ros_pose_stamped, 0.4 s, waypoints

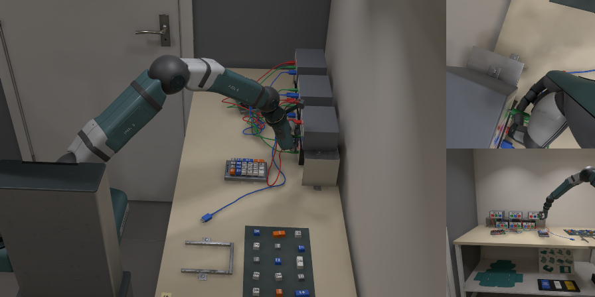R 485 -584 134, 74 -47 -49, -55 2 -84, 0, tips 17 34 107, 19 54 109, 7 45 62. Base. Camera -987 -425 1184, 80 4 -60, 6 -100 0
pose: {position: {x: 0.4846, y: -0.5836, z: 0.1337}, orientation: {x: -0.517, y: 0.691, z: -0.473, w: 0.178}}
gripper: {position: 0.0002}
thumb: {thumb_x: 0.0174, thumb_y: 0.0344, thumb_z: 0.1066}
index: {index_x: 0.0187, index_y: 0.0538, index_z: 0.1091}
middle: {middle_x: 0.0065, middle_y: 0.0455, middle_z: 0.0623}
base: {forward: 0.0000, left: 0.0000, turn_left: 0.000}

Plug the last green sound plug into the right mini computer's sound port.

pose: {position: {x: 0.4832, y: -0.5955, z: 0.1330}, orientation: {x: -0.514, y: 0.693, z: -0.474, w: 0.176}}
gripper: {position: 0.0000}
thumb: {thumb_x: 0.0217, thumb_y: 0.0551, thumb_z: 0.0928}
index: {index_x: 0.0240, index_y: 0.0337, index_z: 0.0930}
